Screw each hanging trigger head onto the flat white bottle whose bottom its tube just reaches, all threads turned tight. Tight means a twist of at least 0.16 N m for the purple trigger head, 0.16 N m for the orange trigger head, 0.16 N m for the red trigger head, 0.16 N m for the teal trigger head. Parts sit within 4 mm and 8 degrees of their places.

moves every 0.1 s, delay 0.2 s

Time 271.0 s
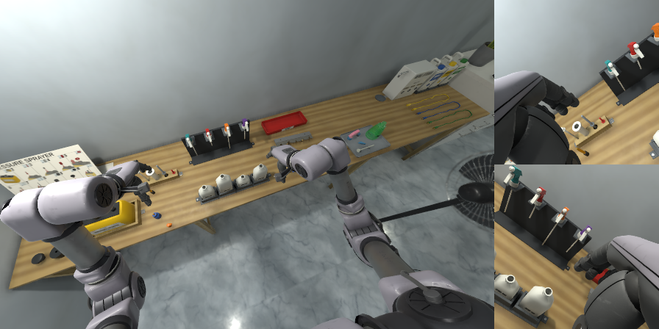C562 R531643325500600500465500594096t515488623i526605624m505606625r484606622l460602603e593642264 L424621298500600500535500406096t515512623i526395624m505394625r484394622l460398603e421636226

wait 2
Lr501511501l500502501
Lr504542494l505524507
Lr505563467l511553495
Lr504552447l512561467
Lr501524456l508540453
Lr500505478l502512464
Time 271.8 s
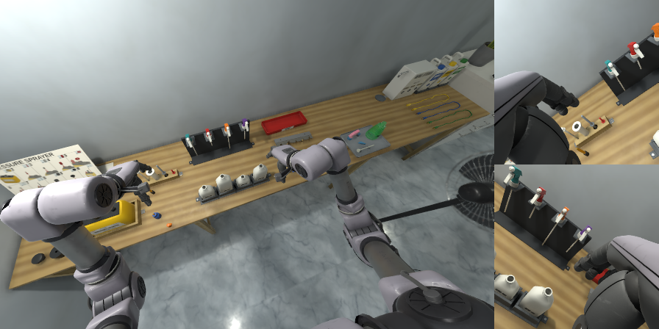C562 R531643325500600500465500594096t515488623i526605624m505606625r484606622l460602603e593642264 L424621298500600500535500406096t515512623i526395624m505394625r488448604l469437607e421636226

Lr500501493l499499484
Lr500500495l500499494
R500497500 L500497500
R500491500e500491500 L500491500e500491500
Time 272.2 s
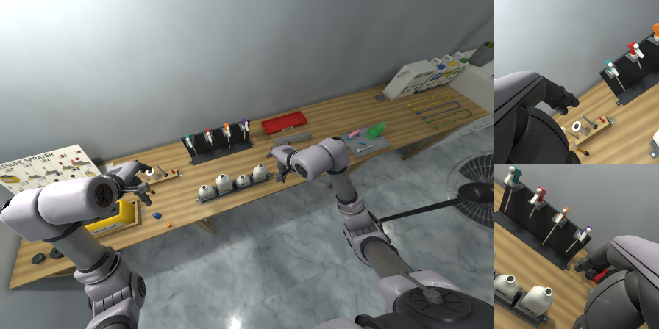C562 R531643325500600500465500594096t515488623i526605624m505606625r484606622l460602603e593642264 L424621298500600500535500406096t515512623i526395624m505394625r489461569l473462562e421636226

R500482500e500482500 L500482500r500500499l500500499e500482500
R500475500e500476501 L500475500e500476501
R500473500e499476503 L500473500e499475503
R500476500e500477502 L500476500e499477502
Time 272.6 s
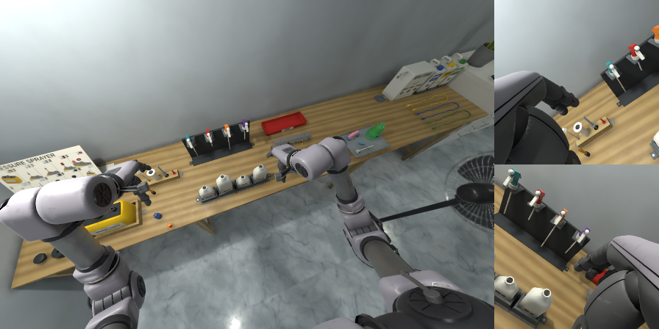C562 R532639322500600500465500594096t515488623i526605624m505606625r484606622l460602603e594637261 L425617294500600500535500406096t515512623i526395624m505394625r489460566l473462560e422631223

R500479500e500478500 L500479500e500478500
R500486500e501481495 L500485500e502482496
R500493500
hold
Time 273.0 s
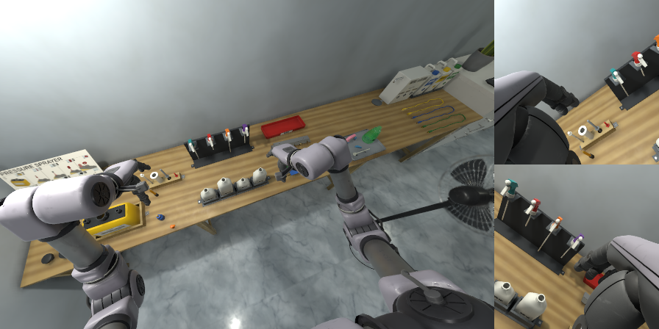C561 R528639326500600500465500594096t515488623i526605624m505606625r484606622l460602603e590638265 L421617299500600500535500406096t515512623i526395624m505394625r489460566l473462560e418632228

hold
hold
hold
L509496506505503496500t500498501i500502501m500502500
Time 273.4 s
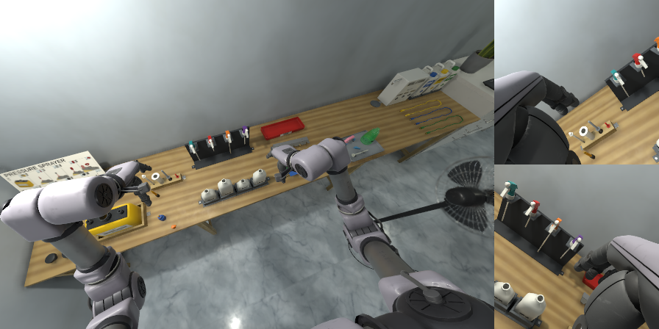C562 R526643323500600500466500594096t515488623i526605624m505606625r484606622l460602603e587641261 L419620297500600500534500406096t515512623i526395624m505394625r489460566l473462560e415635225

L520491513510507492500t500495501i499505501m500506500
L533483520517511486500t500492501i499508501m500509500
L542476523521513481500t500490501i499510500m500510500
L545470520523513477500t500489500i499510500m500511500
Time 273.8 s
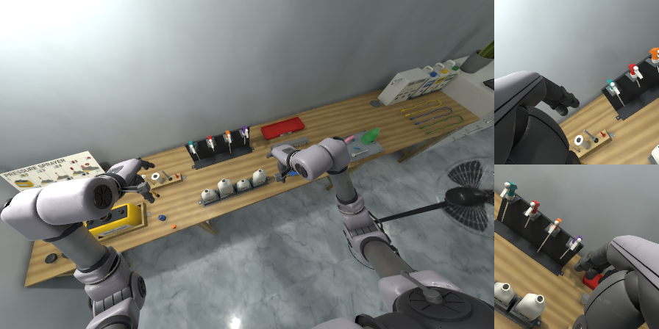C562 R526642323500600500466500594096t515488623i526605624m505606625r484606622l460602603e587641261 L424618301508599509528507404096t515509624i526399626m505398625r489460566l473462560e416636225

L544465515522513474500t500489500i499510500m500511500
L541459509521512472500t500489500i499510500m500511500
L536456505520511470500t500489500i499511500m500511500
L529454500518510469500t500495500i500501500m500502500
